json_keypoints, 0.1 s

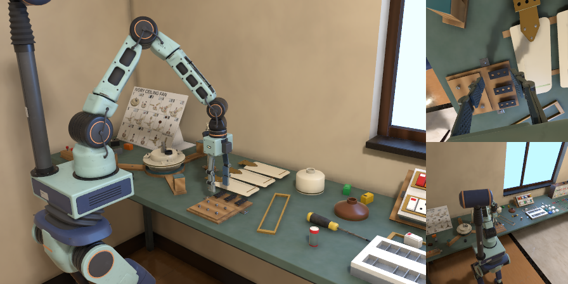R 392 -218 63, 0 0 -100, 100 0 0, 64. Base. Camera -651 -1167 689, 69 65 -31, 67 -74 -3
{"arm": {"points": [392.2, -218.5, 183.1, 349.8, -218.2, 63.3, 433.6, -218.2, 62.9]}, "base": [0.0, 0.0, 0.000]}

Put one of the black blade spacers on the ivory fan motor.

{"arm": {"points": [396.0, -217.9, 168.9, 354.6, -218.1, 48.7, 438.4, -217.5, 49.1]}}
